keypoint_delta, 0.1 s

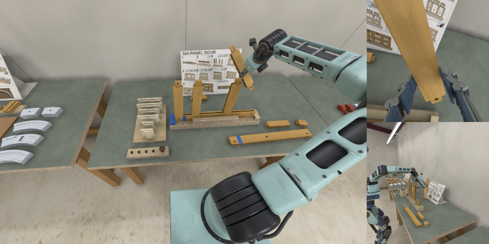R 347 455 690, 11 81 58, 83 -40 40, 47. Base. Camera 727, 0 79 61, 100 0 0

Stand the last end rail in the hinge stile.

R517503475501479528488494506 B500500500
